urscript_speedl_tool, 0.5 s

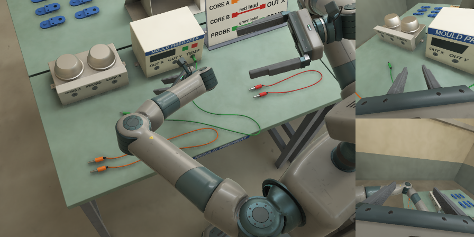R 196 684 602, -95 29 -13, -14 -1 99, 128. L -31 1174 840, -61 70 37, 51 -1 86, 50. Base. Camera 1270, 3 86 51, 100 -3 0

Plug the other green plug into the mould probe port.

speedl(in_tool([0.000, -0.001, 0.001, 0.00, 0.00, 0.00]), a=5) # right
rq_move(0) # right
speedl(in_tool([0.027, -0.181, 0.084, 0.37, -0.01, -0.37]), a=5) # left
rq_move(155) # left
set_base([0.000, 0.000, 0.000])
